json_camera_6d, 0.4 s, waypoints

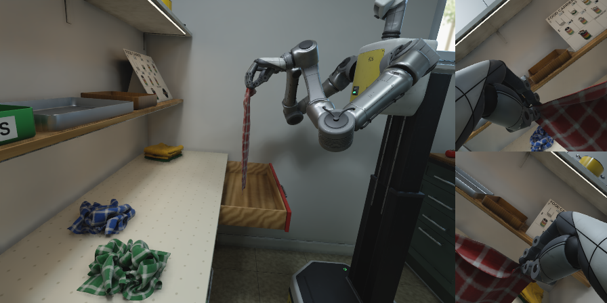R 110 -336 1283, -53 83 19, -85 -50 -19, 0, tips 17 44 134, 26 54 136, 5 53 136, -12 51 131. L 97 -259 998, -52 80 29, 84 54 1, 0, tips 18 -48 133, 28 -57 135, 7 -55 134, -11 -52 132. Base. Camera 1313, 7 -96 -26
{"right": {"position": [0.110, -0.336, 1.283], "rotation": [0.066, 0.258, -0.964, -0.845, -0.499, -0.191], "gripper": 0.000, "thumb": [0.017, 0.044, 0.134], "index": [0.026, 0.054, 0.136], "middle": [0.005, 0.053, 0.136], "ring": [-0.012, 0.051, 0.131]}, "left": {"position": [0.097, -0.259, 0.998], "rotation": [0.150, -0.247, 0.957, 0.840, 0.542, 0.008], "gripper": 0.000, "thumb": [0.018, -0.048, 0.133], "index": [0.028, -0.057, 0.135], "middle": [0.007, -0.055, 0.134], "ring": [-0.011, -0.052, 0.132]}, "base": [0.000, 0.000, 0.000]}

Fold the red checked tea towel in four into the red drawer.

{"right": {"position": [0.107, -0.335, 1.279], "rotation": [0.065, 0.261, -0.963, -0.846, -0.498, -0.192], "gripper": 0.000, "thumb": [0.022, 0.082, 0.113], "index": [0.018, 0.031, 0.124], "middle": [0.005, 0.040, 0.129], "ring": [-0.012, 0.051, 0.131]}, "left": {"position": [0.095, -0.257, 0.994], "rotation": [0.151, -0.251, 0.956, 0.840, 0.542, 0.010], "gripper": 0.000, "thumb": [0.022, -0.081, 0.115], "index": [0.020, -0.036, 0.125], "middle": [0.006, -0.045, 0.129], "ring": [-0.011, -0.052, 0.132]}, "base": [-0.001, -0.001, 0.000]}
